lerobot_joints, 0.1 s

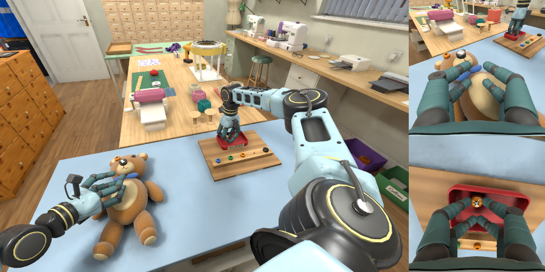R joints 98 68 -117 59 104 -77 97, 471 -565 38, -5 2 -100, -33 -95 0, 15, tips 19 -15 131, 19 16 131, -19 7 129, -19 -7 129. L joints 98 27 -125 101 118 13 66, 523 -87 118, 39 -85 -34, -91 -42 0, 19, tips 19 18 131, 19 -18 131, -19 -18 131, -19 19 131. Torso joints 643. Base. Head -44 39. Camera 115 -62 554, 55 -54 -64, -70 -72 0
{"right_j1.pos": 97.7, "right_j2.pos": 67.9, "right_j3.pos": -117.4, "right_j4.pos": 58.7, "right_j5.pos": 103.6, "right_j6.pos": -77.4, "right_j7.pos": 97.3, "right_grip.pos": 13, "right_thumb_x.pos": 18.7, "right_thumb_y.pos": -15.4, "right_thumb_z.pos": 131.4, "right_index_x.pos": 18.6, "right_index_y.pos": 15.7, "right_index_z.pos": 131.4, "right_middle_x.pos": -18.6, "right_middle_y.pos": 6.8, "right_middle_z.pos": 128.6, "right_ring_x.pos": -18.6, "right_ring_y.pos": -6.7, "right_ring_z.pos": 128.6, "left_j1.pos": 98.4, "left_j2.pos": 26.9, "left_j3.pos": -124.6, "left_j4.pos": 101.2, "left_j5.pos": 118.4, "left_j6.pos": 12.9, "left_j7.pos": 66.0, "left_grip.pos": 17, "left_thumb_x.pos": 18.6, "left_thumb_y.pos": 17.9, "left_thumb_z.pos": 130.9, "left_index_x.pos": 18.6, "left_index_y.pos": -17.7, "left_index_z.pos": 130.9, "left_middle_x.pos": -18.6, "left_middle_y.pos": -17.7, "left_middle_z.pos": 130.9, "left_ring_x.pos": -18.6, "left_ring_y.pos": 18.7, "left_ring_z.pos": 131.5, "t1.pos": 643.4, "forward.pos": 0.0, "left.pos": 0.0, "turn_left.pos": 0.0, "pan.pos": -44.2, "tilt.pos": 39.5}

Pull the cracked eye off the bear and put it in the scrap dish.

{"right_j1.pos": 98.1, "right_j2.pos": 68.3, "right_j3.pos": -117.3, "right_j4.pos": 59.5, "right_j5.pos": 103.3, "right_j6.pos": -77.6, "right_j7.pos": 97.7, "right_grip.pos": 0, "right_thumb_x.pos": 18.7, "right_thumb_y.pos": -7.7, "right_thumb_z.pos": 128.8, "right_index_x.pos": 18.6, "right_index_y.pos": 4.1, "right_index_z.pos": 127.0, "right_middle_x.pos": -18.6, "right_middle_y.pos": 4.7, "right_middle_z.pos": 127.6, "right_ring_x.pos": -18.6, "right_ring_y.pos": -4.7, "right_ring_z.pos": 127.6, "left_j1.pos": 98.4, "left_j2.pos": 27.1, "left_j3.pos": -124.6, "left_j4.pos": 101.3, "left_j5.pos": 118.4, "left_j6.pos": 12.8, "left_j7.pos": 66.0, "left_grip.pos": 18, "left_thumb_x.pos": 18.6, "left_thumb_y.pos": 17.6, "left_thumb_z.pos": 130.9, "left_index_x.pos": 18.6, "left_index_y.pos": -18.4, "left_index_z.pos": 131.4, "left_middle_x.pos": -18.6, "left_middle_y.pos": -18.4, "left_middle_z.pos": 131.4, "left_ring_x.pos": -18.6, "left_ring_y.pos": 18.7, "left_ring_z.pos": 131.4, "t1.pos": 643.4, "forward.pos": 0.0, "left.pos": 0.1, "turn_left.pos": 0.0, "pan.pos": -44.1, "tilt.pos": 39.5}
